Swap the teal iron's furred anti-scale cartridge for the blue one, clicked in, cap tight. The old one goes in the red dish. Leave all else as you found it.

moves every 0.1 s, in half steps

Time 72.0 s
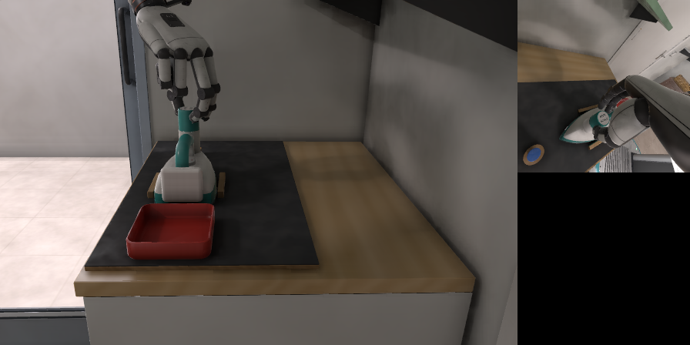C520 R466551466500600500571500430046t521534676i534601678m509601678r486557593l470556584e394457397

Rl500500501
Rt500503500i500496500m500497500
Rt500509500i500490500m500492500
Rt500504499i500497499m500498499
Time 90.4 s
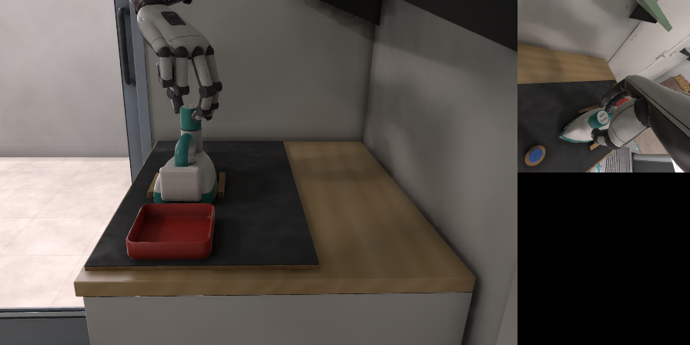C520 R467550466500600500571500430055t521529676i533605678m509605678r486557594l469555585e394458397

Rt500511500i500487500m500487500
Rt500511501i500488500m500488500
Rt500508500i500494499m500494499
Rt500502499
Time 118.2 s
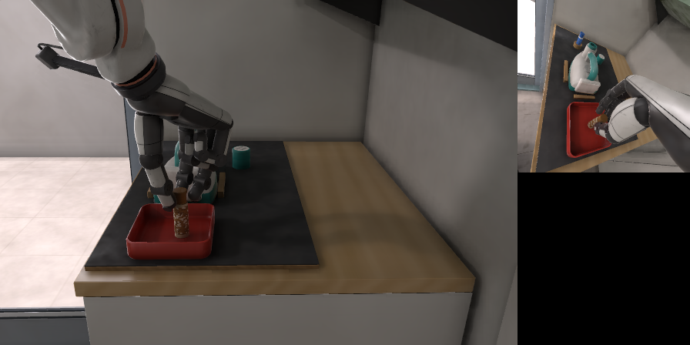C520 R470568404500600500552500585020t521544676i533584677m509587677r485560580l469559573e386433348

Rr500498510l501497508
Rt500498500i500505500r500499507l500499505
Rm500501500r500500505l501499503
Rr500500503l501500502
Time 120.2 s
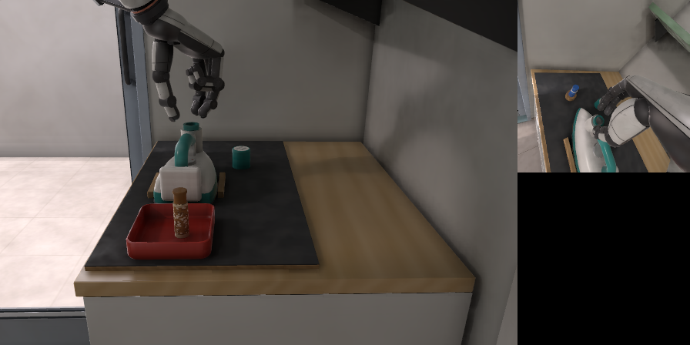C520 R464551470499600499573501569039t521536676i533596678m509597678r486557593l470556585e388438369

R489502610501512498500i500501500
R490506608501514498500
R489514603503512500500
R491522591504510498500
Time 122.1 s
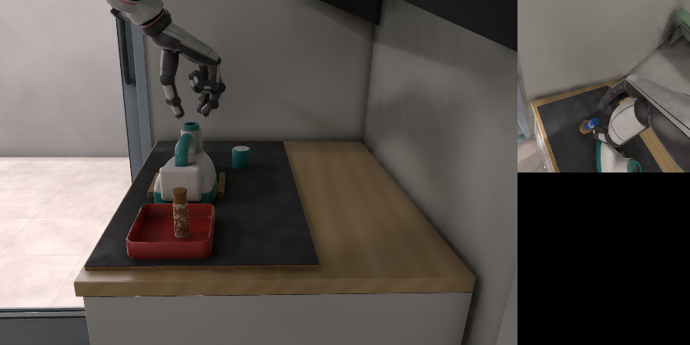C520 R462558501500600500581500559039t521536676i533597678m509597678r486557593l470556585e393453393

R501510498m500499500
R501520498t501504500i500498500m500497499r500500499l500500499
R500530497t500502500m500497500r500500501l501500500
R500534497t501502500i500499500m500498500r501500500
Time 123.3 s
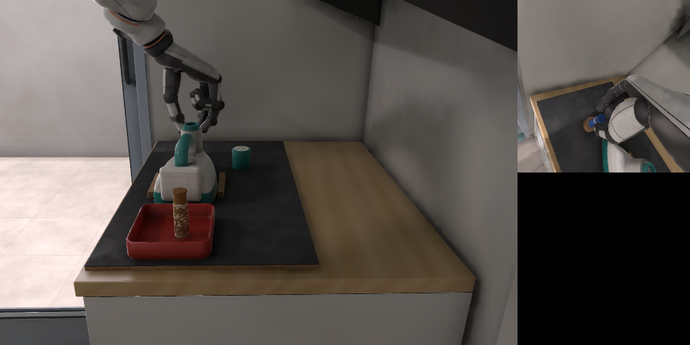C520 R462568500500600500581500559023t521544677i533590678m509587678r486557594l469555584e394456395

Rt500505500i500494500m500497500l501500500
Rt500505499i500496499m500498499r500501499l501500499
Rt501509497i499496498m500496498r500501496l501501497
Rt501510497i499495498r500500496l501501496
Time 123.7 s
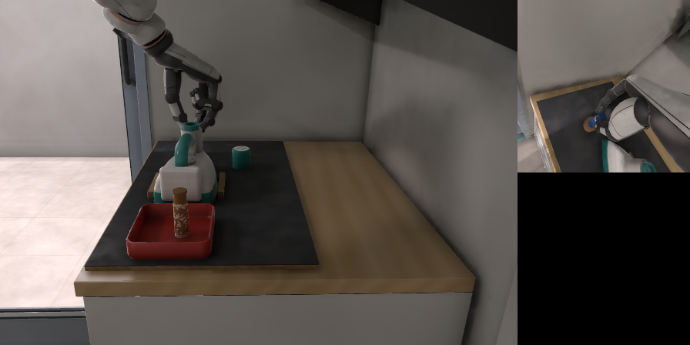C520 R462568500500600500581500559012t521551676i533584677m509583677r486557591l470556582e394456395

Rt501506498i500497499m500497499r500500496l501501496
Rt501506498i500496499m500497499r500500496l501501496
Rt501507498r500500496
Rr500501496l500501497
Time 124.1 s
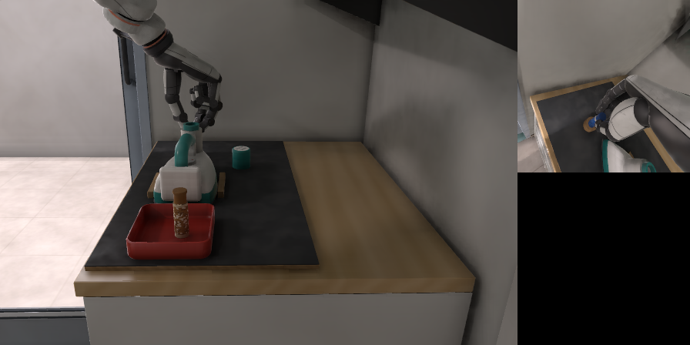C520 R462568500500600500581500559011t521551676i534584677m509582677r486557586l470557578e394456395

R500496497r500501496l500500497
R500486497r499501496l500501497
R500474497
R498462499i499495499r499501497l500501497
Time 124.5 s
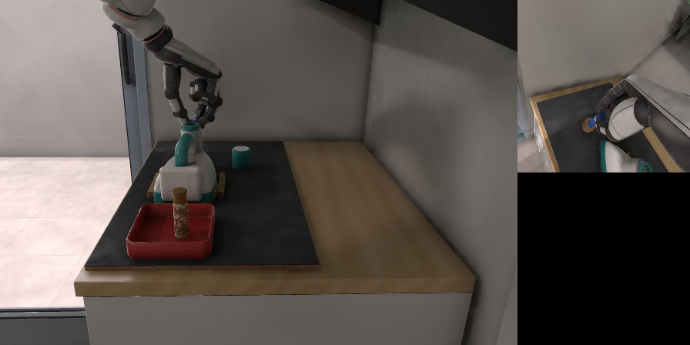C520 R462565500500600500581500559011t521551676i534584677m509582677r486558582l469558574e394455394

R498452499500498500500
R500436497500486500500
R502424491500476500500m500497499r500502499l500501499
R502416484500468500500t501508498m500496499
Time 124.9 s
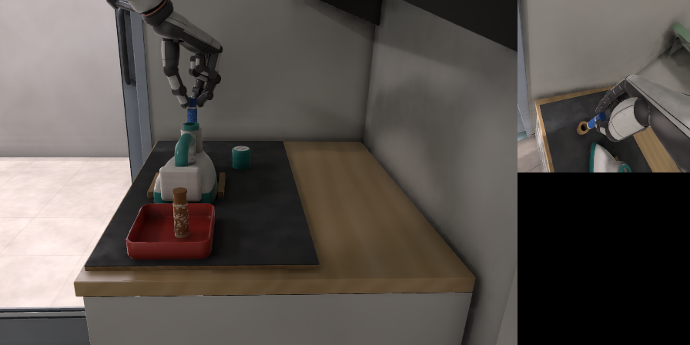C520 R462551500501600500573499569011t521551676i534583678m509582677r486560580l469559572e393451390

R503420472499466502500t501510497i499494498m499495498r500502499
R506428456500464503500t501511497
R509440439500464503500t501512497i498493498
R510464417500466503500t502512497m500495498
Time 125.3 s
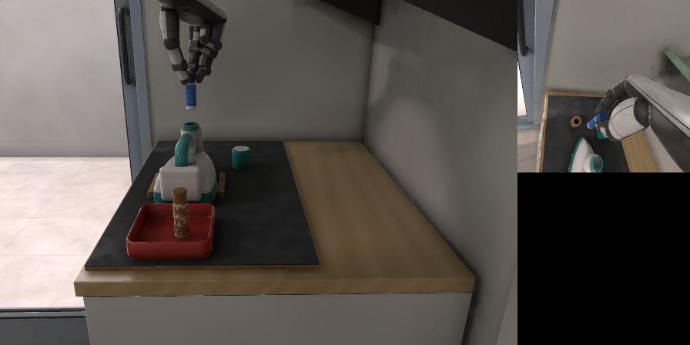C520 R463537490501600500552500585009t521552676i534583678m508581677r486561579l469560572e392444379

R513482404500468503500
R514494400500470503500
R512498409499472502500
R509500432499478502500
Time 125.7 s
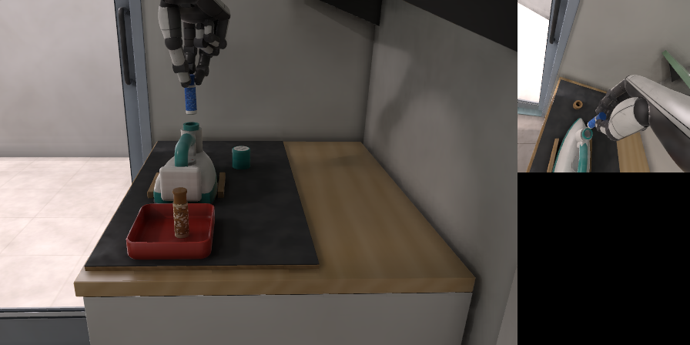C520 R466536470501600500533499595009t521552676i533583678m509581677r486561579l469560572e391439368

R504500458500486503500
R503500477
R501500488
R499498494497500500500t502507498i499494498m500497499
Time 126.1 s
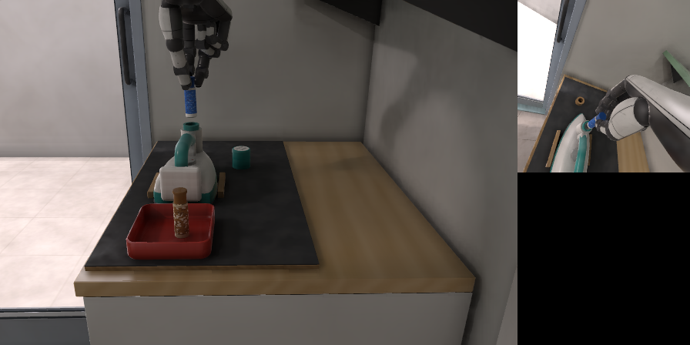C520 R467536466500600501529499596009t521552676i533583678m509581677r486561579l469560572e391438365

hold
R498498499
Rt501508498
hold
hold
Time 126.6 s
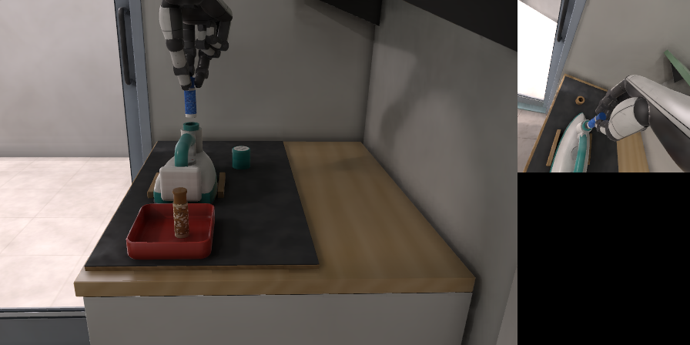C520 R467536466500600500529500596010t521551676i533583678m509581677r486561579l469560572e391438365

hold
R497498498
hold
hold
hold
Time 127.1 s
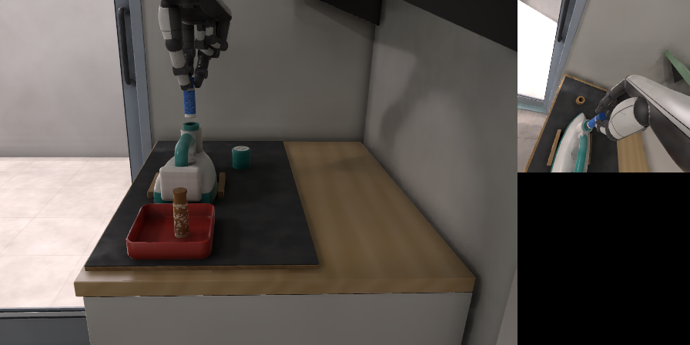C520 R466536466500600500529500596010t521551676i533583678m509581677r486561579l469560572e391438365

R501502496503500502500
R502504494508500503500
R502506494509500504500
R502504494508500503500
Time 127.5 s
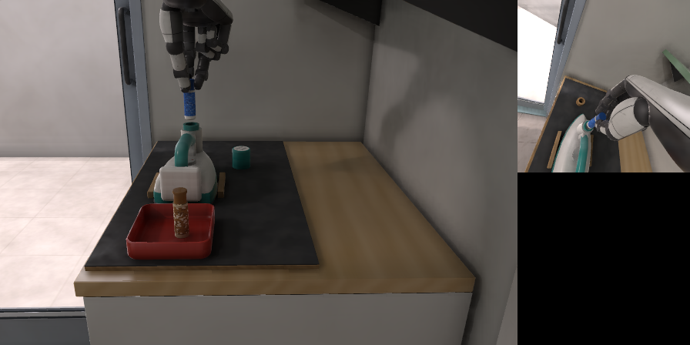C520 R466537466498600504528497596010t521551676i533583678m509581677r486561579l469560572e391438365

R502508494
R500512497502500501500
R498512499
R498512499
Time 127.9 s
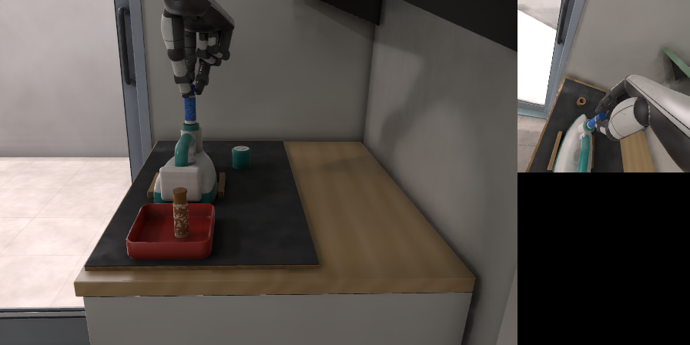C520 R467539466497600505528496596010t521551676i533583678m509581677r486561579l469560572e392439365

R500512497
R500512497
R498508499
R498506499
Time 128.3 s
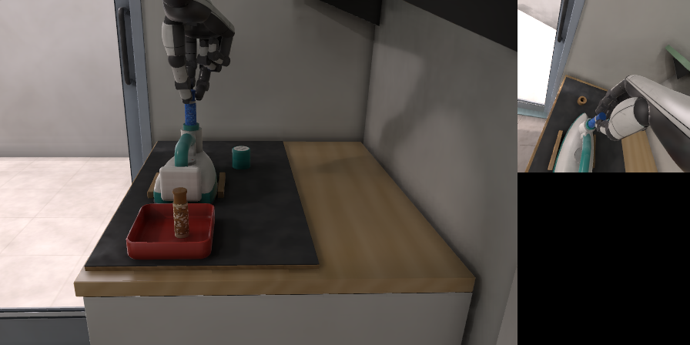C520 R467542465497600505528496596010t521551676i533583678m509581677r486561579l469560572e393439365

hold
hold
hold
R498512499t503514495i498491497m500494497r500500501l501499501
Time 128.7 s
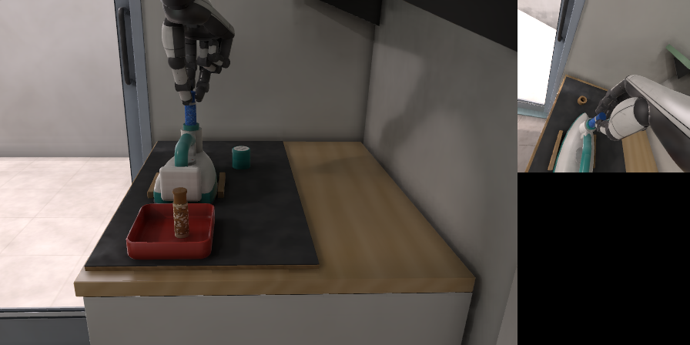C520 R467543466497600505528496596010t521551676i533583678m509581677r486561579l469560572e393439366

R498526499t503520493i498489496m500492496
R498540499t503521493i498487496m500491496r500501500
R500542497t503519494i498488496
R500540497
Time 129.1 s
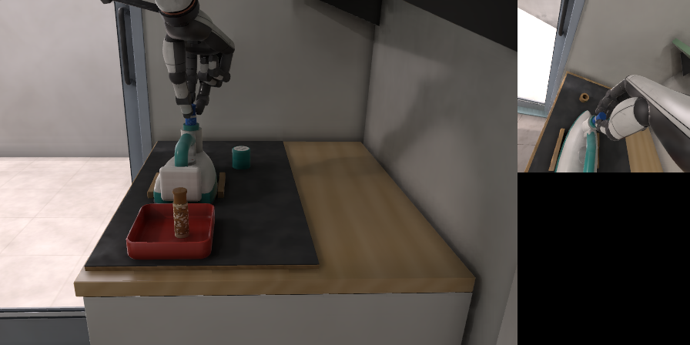C520 R467551466497600505528496596008t521552676i534582678m509581677r486561580l469559573e396441368

R500532497l500501499
R498530496t503521493
R497538498t503525491i498488496m499490496
R497536498t503528489i497487495m499489495
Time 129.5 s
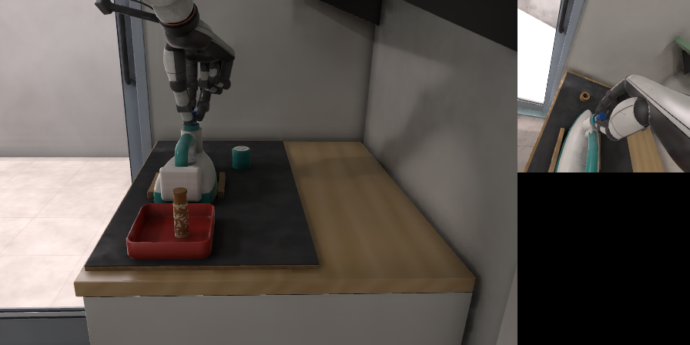C520 R467553466497600507529494596008t521552676i534581677m509580676r486561580l469560572e397441368

R497536498t504529488i497486495m499488495
hold
hold
R498524496
R498514496
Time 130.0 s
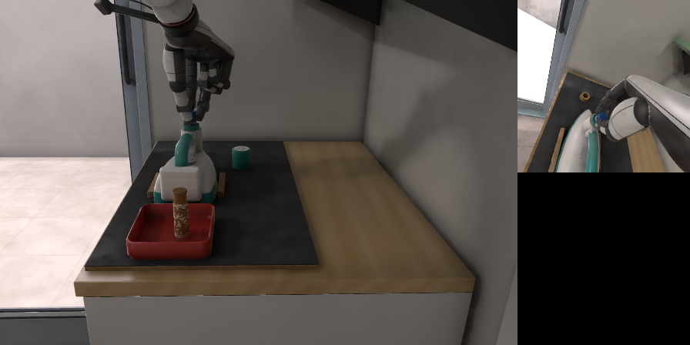C520 R467553466498600507528494596007t521552675i534581677m509580676r486561580l469560572e396441368

R498504499
R498496499
R498494499
R498492499
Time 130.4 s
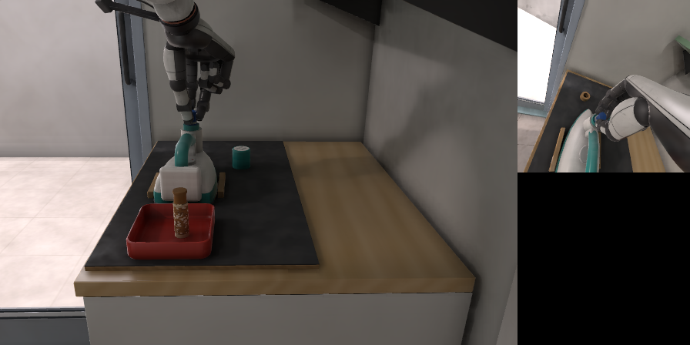C520 R467553466497600506528496596008t521552675i534582678m509580676r486561580l469560572e396441368

Rt503523492i498489496m499491496r499500499
hold
Rt503526490i497488495m499489495
Rt504529489i497486495m499488495
hold
R500496497
R500500497t503522492i498489496m500491496
Rt501507498i499496499m500497499
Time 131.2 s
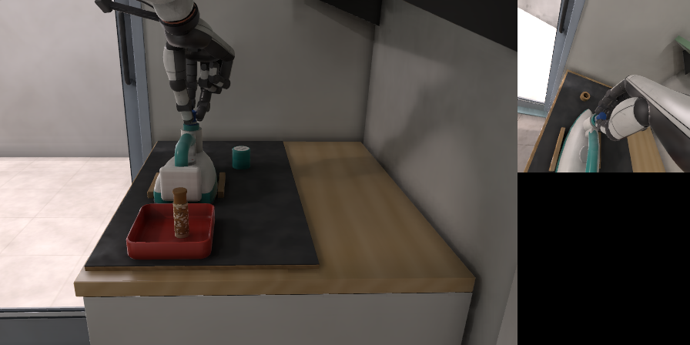C520 R467553465497600506528495596007t521552676i534582678m508579676r485561579l468560572e396441368

Rt500499500i500501500m500501500
R498500499t500499500m500502500
Rt500499500i500502500m500503500
Rt500498499i499502499m500503500
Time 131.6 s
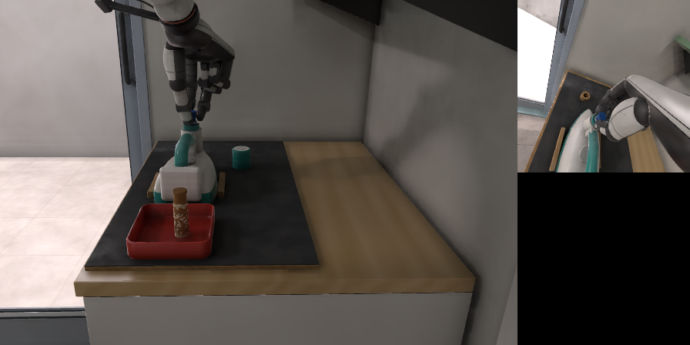C520 R467553465497600506528496596011t521550676i534584678m508581676r485561579l468560572e396441368

Rt500495500i499506500m500507501r500499502l500499502
Rt500488500i500511500m501512501l501496504
Rr500497508l500499505
Ri500505500r500498505l501499506
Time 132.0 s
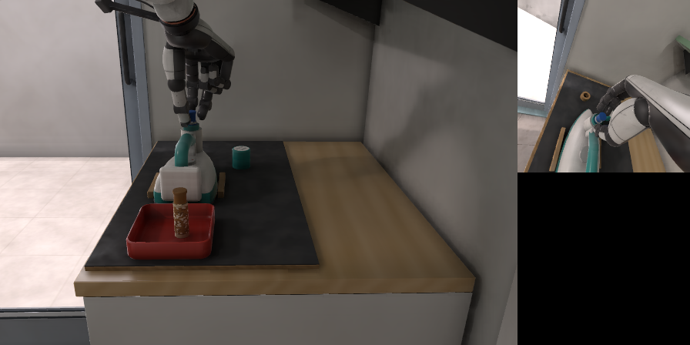C520 R467553466497600506528496596034t521538676i534594678m509593677r486559585l468558576e396441368

Rm500502500r500498509l501499504
Rr500499507l501500503
R498496499m500501500r500499506l501500502
R498488499t501500501l501500502
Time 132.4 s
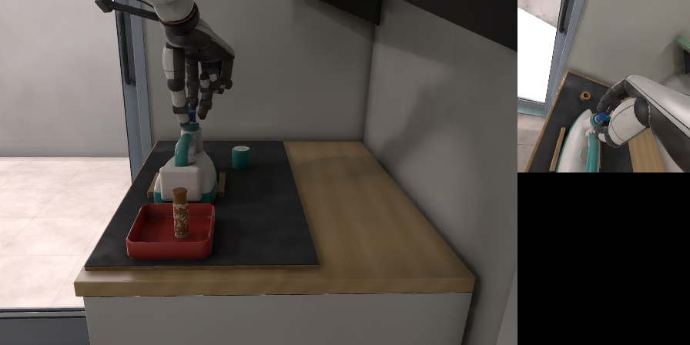C520 R467552466497600505528496596037t521537676i534595678m509595677r486557593l469557581e396441368

R501476498i500501501m500501501r500500502l501498504
R506460502500498500500i500501500r500500501
R514450511498496499500t500498500i500503500m500503500l500500502
R529462522498494499500l500500501
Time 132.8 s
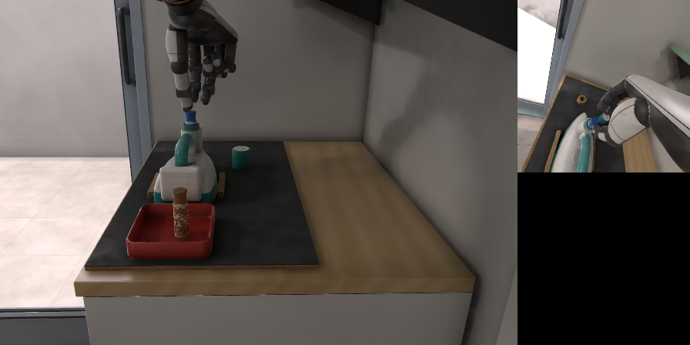C520 R469544468497600505526496596039t521536677i534597678m509597678r486557594l469556584e395441367

R540480533498492499500
R554494541498488499500t500497500i500503500m500503500
R564498549498488499500l501500500
R564514549498488499500t500495500i500504500m500504500
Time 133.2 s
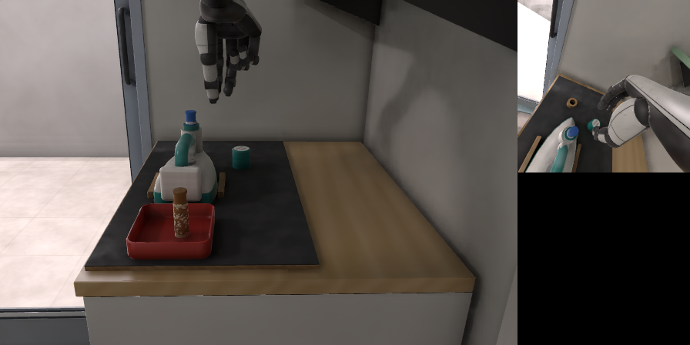C520 R481543477497600502518498598046t521533677i534600678m509600678r486557594l470555584e405449376

R554530544500488497500t500498500i500502500m500502500
R540552533500486497500t500495500i500504500m500504500
R529568522501486496500t500498500i500502500m500502500
R516576512501488496500t500495500i500504500m500504500
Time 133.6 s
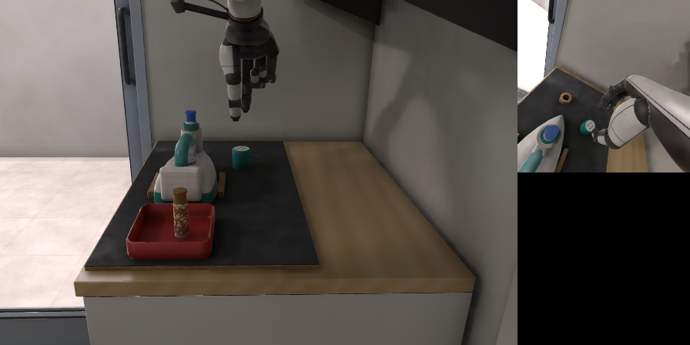C520 R490556484498600500507500600054t521529677i534604678m509604678r486557594l470555584e417463385

R508570506501490496500t500498500i500502500m500502500
R500552503500492497500t500497500i500503500m500503500
R498532499
R498510499
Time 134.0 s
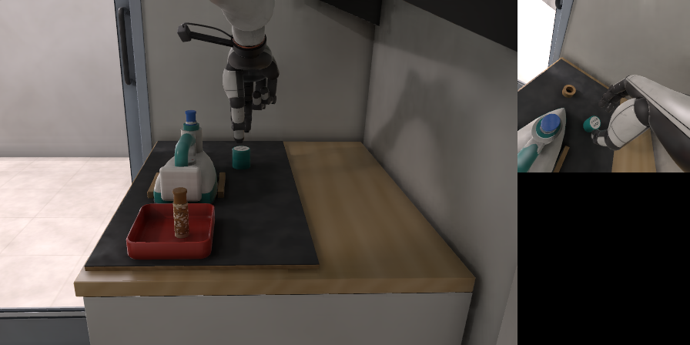C520 R490566484500600499503501600060t521526677i534607678m509607678r486557594l470555584e420469388

R498502499
hold
hold
hold
R500506497t500501500i500499500m500499500
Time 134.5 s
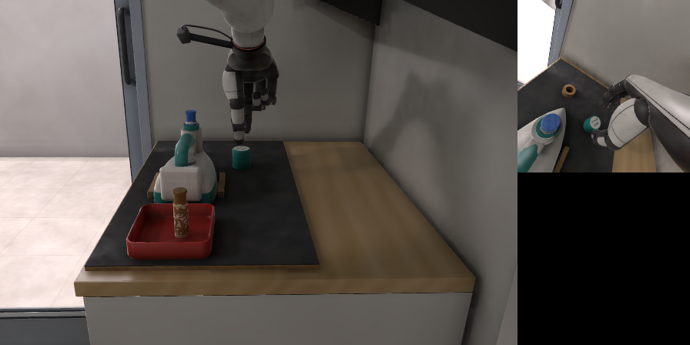C520 R490566485500600500503500600060t521526677i534607678m509607678r486557594l470555584e420468387

R500516497t500503500i500497500m500497500
R500528497t501504500i500498500m500499500r500500499
R500534500t501511498i499495499m500496499r500501497l500500498
R500536500t500501500i500499500m500499500r500501500l500500501
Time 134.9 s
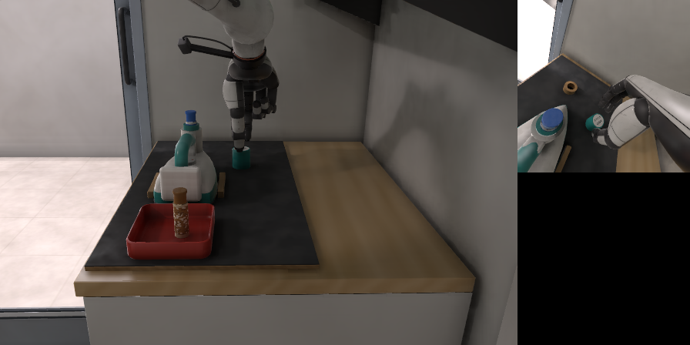C520 R490572484500600499503501600052t522531676i534604678m509605678r486557593l470555584e421471388

R500532500t500507499i500495499m500495499r500500499l500500499
R498526499t500497501i500500501m500499501r500500501l501500501
R498518499t500504500i500498500m500498500l501500500
R498506499t500496501i500501501m500501501r500500501
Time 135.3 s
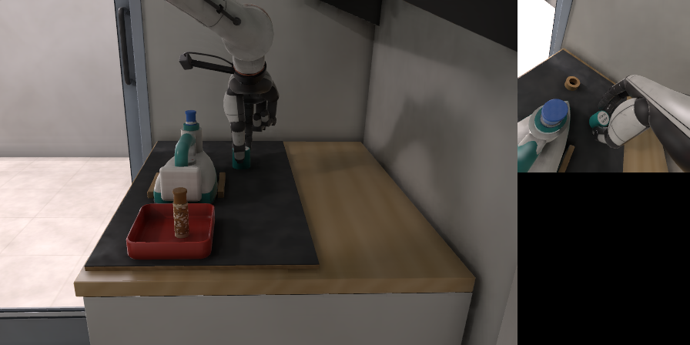C520 R491578485500600499503501600047t522534676i534602678m509602678r486557593l470555584e422473389

Rl500500501
hold
Rt500503500i500496500m500497500
Rt500510500i500490500m500491500
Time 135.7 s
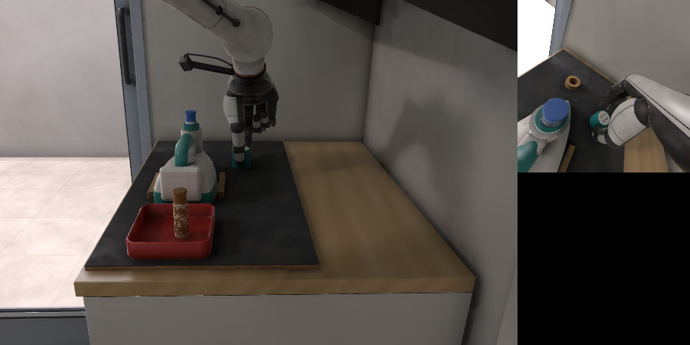C520 R490578485500600500503500600049t521532677i534601678m509602678r486557594l470555585e422473389

Rt500502500i500498500m500499500
Rt500510498i499494498m500495498r500500498l501500498
Rt502523494i499488497m500489496r500500496l501500496
Rt503536489i498481495m499482494r500500496
